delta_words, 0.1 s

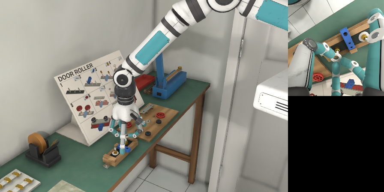R -62 616 898, 1 100 0, -92 1 40, 18, tips 0 -17 133, 94 -31 143, 9 14 133, -10 14 132, -100 -32 140. Camera 665, 0 44 90, 100 -1 0

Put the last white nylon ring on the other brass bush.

R left 2 down 15 near 3 cw 4 tipleft 1 close 15t500503498i500500500m498497498r502497498l498499499
